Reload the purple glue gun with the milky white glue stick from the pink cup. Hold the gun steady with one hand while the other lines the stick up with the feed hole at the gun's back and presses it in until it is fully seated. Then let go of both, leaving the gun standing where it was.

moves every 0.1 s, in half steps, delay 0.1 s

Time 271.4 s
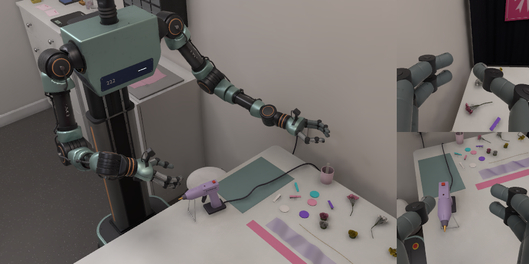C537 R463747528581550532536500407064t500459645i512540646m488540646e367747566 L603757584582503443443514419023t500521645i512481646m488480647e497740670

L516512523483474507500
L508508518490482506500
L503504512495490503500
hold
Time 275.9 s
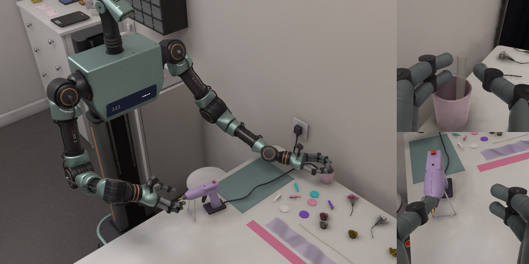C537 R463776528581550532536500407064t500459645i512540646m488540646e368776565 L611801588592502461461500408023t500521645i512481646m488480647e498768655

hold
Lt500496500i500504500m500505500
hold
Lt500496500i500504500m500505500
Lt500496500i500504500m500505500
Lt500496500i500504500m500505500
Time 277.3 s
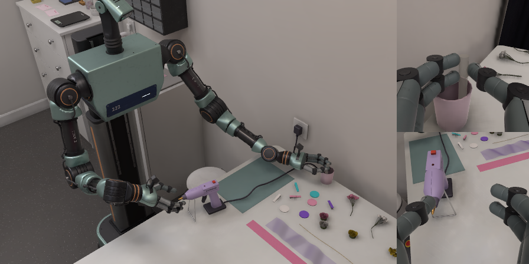C537 R463776527581550532536500407064t500459645i512540646m488540646e368776565 L611801588592502461461500408007t500513645i512489646m488489646e498768655

Lm500508497
hold
hold
R498494501 L498494501
R498484501e502486499 L498484501e501484495
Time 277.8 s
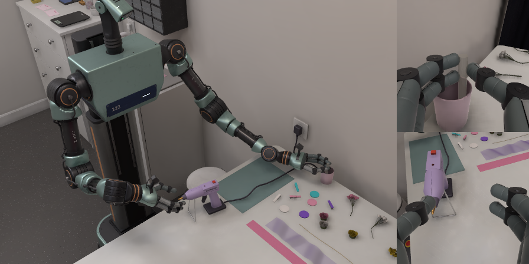C537 R463776528581550532536500407064t500459645i512540646m488540646e368776565 L611801588592502461461500408006t500512645i512489646m488489647e498768655

R498468501e502468499 L498468501e501468495
R497454502e502456499 L498450501e501456497
R497446502e502454496 L497442502e499456503
R497444502e502454496 L497442502e499456503
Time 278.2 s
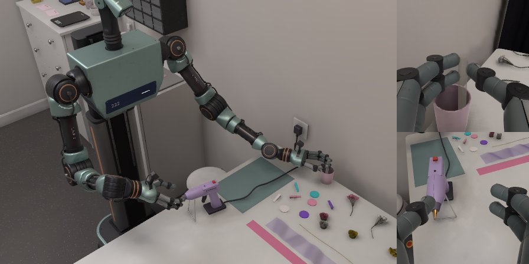C537 R463770528581550532536500407064t500459645i512540646m488540646e368771565 L611795588592502461461500408006t500512645i512489646m488489647e498763655

R498448501e504454495 L497448502e500456500
R498456501e503456498 L498454501e501456497
R499456498e503456498 L498454501e501456497
R498456501e502456499 L498454501e500456496
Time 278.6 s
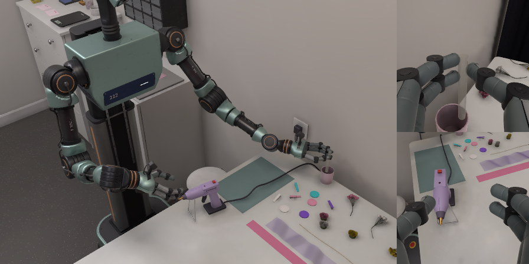C537 R463760528581550532537500407064t500459645i512540646m488540646e368761565 L611784588592502461461500408006t500512645i512489646m488489647e498754656

R498456501e502456499 L498454501e500456496
R498456501e503456501 L497456502e501456495
R498462501e501456502 L496460500e501452490
R498478501e500468504 L496476500e502464487
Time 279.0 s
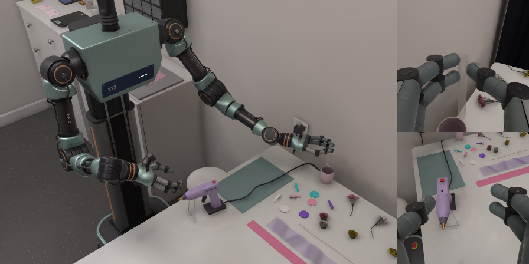C537 R463751527581550532536500407064t500459645i512540646m488540646e368752565 L611776588592502461461500408006t500512645i512489646m488489647e498745656

Le502484492
L498498501
hold
hold
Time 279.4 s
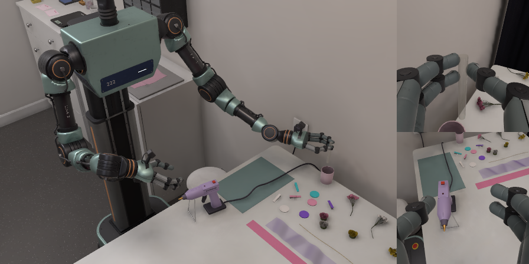C537 R463749527581550532536500407064t500459645i512540646m488540646e368748566 L611773588592502461461500408006t500512645i512489646m488489647e498740655

hold
R499506505 L481496499490506503500
R502514511 L460498495483516510500
R504524519500498500500 L436500493473526518500
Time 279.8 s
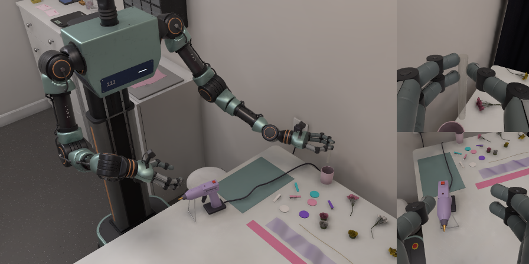C537 R463749528581550532536500407064t500459645i512540646m488540646e368748566 L610773588592502460460498408006t500512645i512489646m488489647e498741656

R506528522 L417496493467530524500
R509532523500498500500 L403498489466532529500
R508534521500498500500 L398500488467532535500
R507534519500496500500 L397502486470528540500
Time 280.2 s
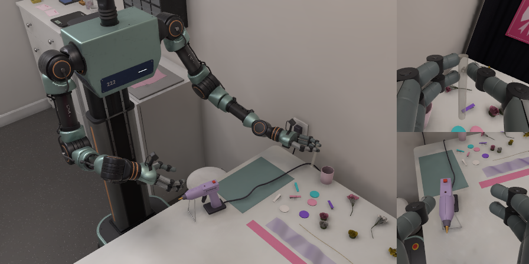C537 R465755532580550533538500407064t500459645i512540646m488540646e369750571 L594774586581506442446472421006t500512645i512489646m488489647e490745670

R507534519 L397504486473526541500
R506528518 L414504488479520535500
R504522514500498500500 L435504492485514530500
R504516511 L448502494487510526500
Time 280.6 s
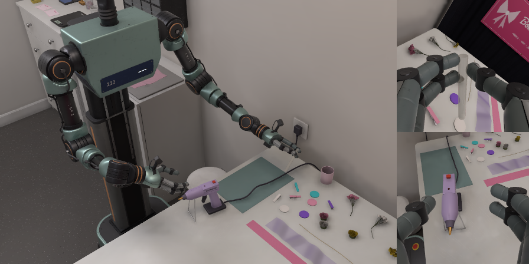C537 R466762535580550534539500408064t500459645i512540646m488540646e371750576 L575776583567514428446443438006t500512645i512489646m488489647e483746681

R504516511 L448504494488508528500
R504518511 L446506495489506529500
R503518512500498500500e507502512 L446506495489504529500e479502515
R503518512 L446506495491504528500
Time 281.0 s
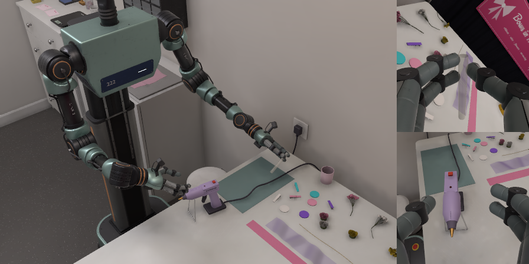C537 R468766538579550535540500408064t500459645i512540646m488540646e372750579 L564778581560521422455428447006t500512645i512489646m488489647e479745685

R504524514 L436514493488504539500
R506524518500498500500 L423510492486502548500
R506534522 L414520492485498553500
R508532521500496500500 L417520493485496553500
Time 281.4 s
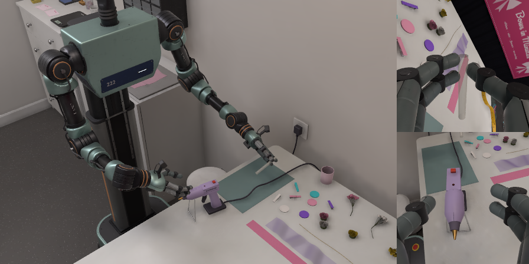C537 R469771541579550536541500409064t500459645i512540646m488540646e374751582 L551781580552529419475415453006t500512645i512489646m488489647e473746688

R507530519 L422520493486494552500
R506526518 L432516495491494547500i500507497m500507497
R504520514 L439518491494494534500
R503514510498498501500 L442526483
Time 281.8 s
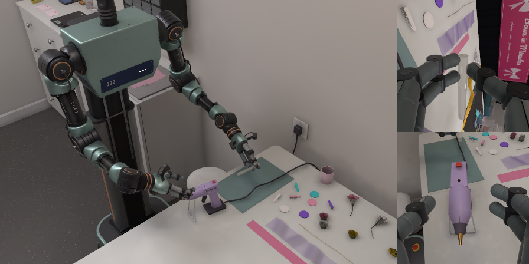C537 R471778545578550538543500410064t500459645i512540646m488540646e376751586 L534786578542540418512408462006t500512645i512489646m488489646e462748688

R500506504 L445528477
R498502501500500500500 L455522478500502500500
L464514482
L474506487
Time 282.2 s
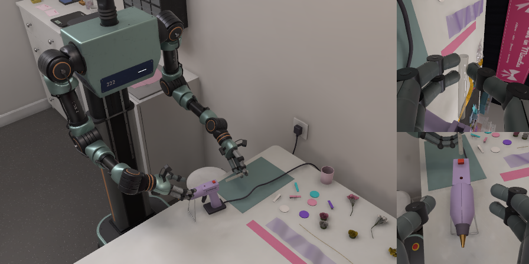C537 R471780546578550538544500410064t500459645i512540646m488540646e376751586 L525791574541541419516409462006t500512645i512489646m488490646e453749683

L483502494
hold
hold
hold
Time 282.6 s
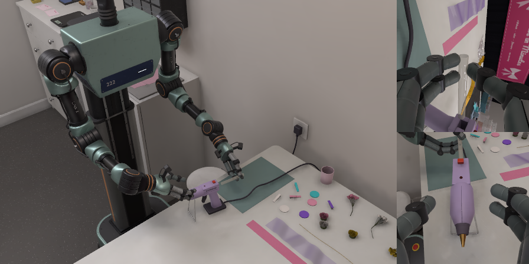C537 R471780546578550538544500410064t500459645i512540646m488540646e376751586 L521792572541541418516409462006t500512645i512489646m488490646e450749681

hold
L498498501
R501498502 L498500501
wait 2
R499500503
R504510507 L497496499t500489495i500508497m500508497
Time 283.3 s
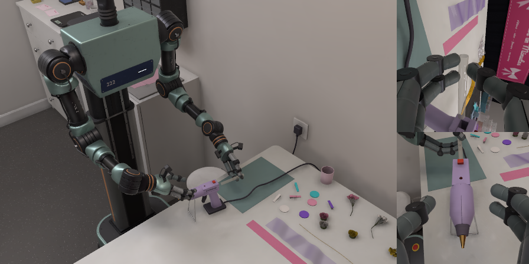C537 R472780546578550538544500410064t500459645i512540646m488540646e377751586 L521793572541541418516409462006t500512645i512489646m488490646e450749681

R512524512t500503500i500497500m500497500 L495496499498502501500t500488495m500509497
R515536514t500504500 L494496497498504501500i500509497
R515542514t500503500 L494496497
R512538512t500503500i500498500m500498500 L495496496500502500500
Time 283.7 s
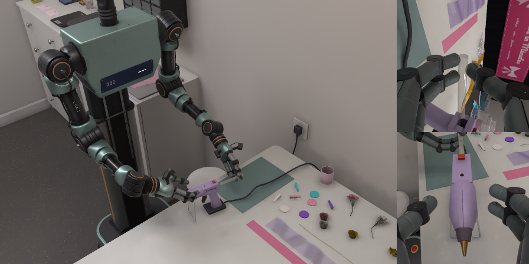C537 R474785548578550538544500410059t500462645i512538646m488538646e378751587 L520792572539540417516408463006t500512645i512489646m488489647e450749681

R507528508t500507499i500495500m500495500 L495496499500502500500
R502518503t500501500i500499500m500499500
R499510503t500505500i500495500m500495500
R499506503t500499500i500499500m500499500
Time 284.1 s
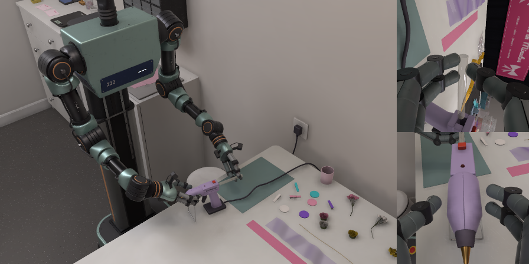C537 R476791549578550538544500410052t500465645i512535646m488535646e380750588 L520792571539540417515409462006t500512645i512489646m488489647e450749681

Rt500499500
hold
Rt500504500i500496500m500496500
hold
Ri500496500m500496500
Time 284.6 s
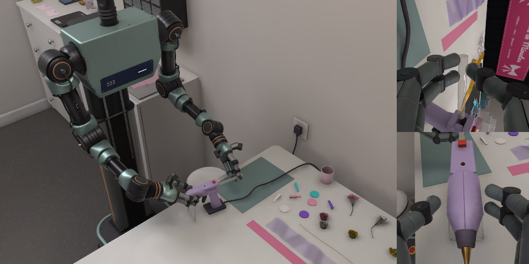C537 R476792549578550538544500410050t500466645i512533646m488533646e380750588 L520792571539540417515409463006t500512645i512489646m488489647e450749681

Rt500504500i500496500m500496500
Rt500504500i500496500m500496500
Rt500504500i500496500m500496500
Rt500504500i500496500m500501500
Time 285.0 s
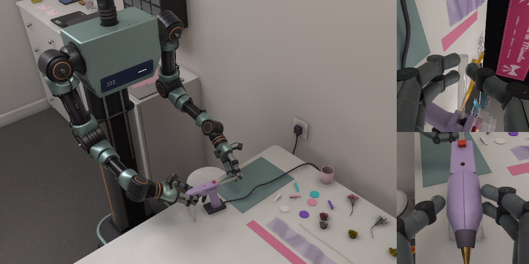C537 R476792549578550538543500410040t500471645i512528646m488529646e380750588 L520792571539540417515409463006t500512645i512489646m488489647e450749681

Rt500501500i500501500
Rt500504499i500497499m500496499
Rt500508497i500493498m500491498
Rt500512497i500489498m500488498
Rt500511497i500490498m500490498
Rt500512497i500490498m500490498
hold
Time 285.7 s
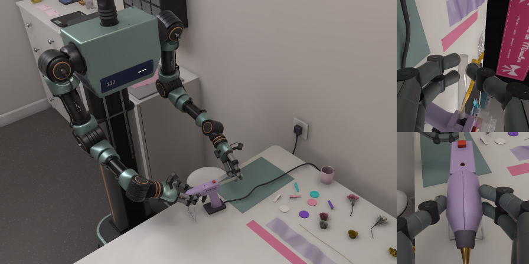C537 R476792549578550538544500410035t500475645i512526646m488527646e380750588 L520792571539540417515409463006t500512645i512489646m488489647e450749681

hold
L495496499
L494496497
L492496498
L495496499
hold
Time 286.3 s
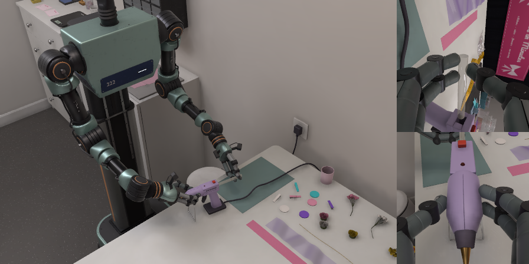C537 R476792549578550538544500410035t500475645i512526646m488527646e380750588 L519792571539540417515409463006t500512645i512489646m488489647e449749680

L497498499
hold
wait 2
L497498502
hold
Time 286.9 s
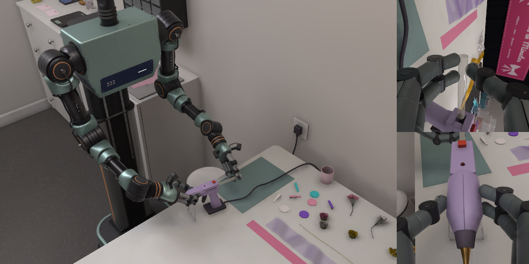C537 R476792549578550538544500410035t500475645i512526646m488527646e380750588 L519792570539540417515409463006t500512645i512489646m488489647e448749680

L494498501
L493498500
L492498498
L494498497
